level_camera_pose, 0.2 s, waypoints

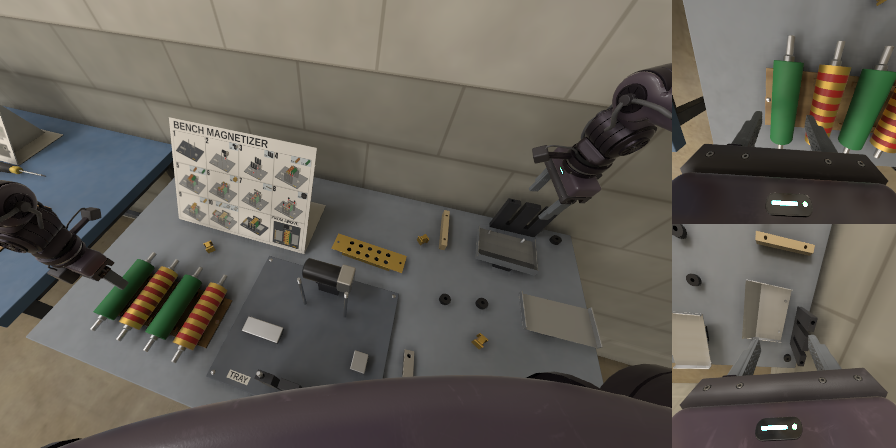R 481 487 421, 3 99 12, 5 -12 99, 68. L -535 599 274, 0 100 0, 95 0 -30, 62. Base. Camera 1510, 0 81 59, 100 0 0
R620622355503599512505488599068 L366650318500600500595500470062 B500500500

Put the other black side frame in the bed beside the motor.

R629626362504599513520487597068
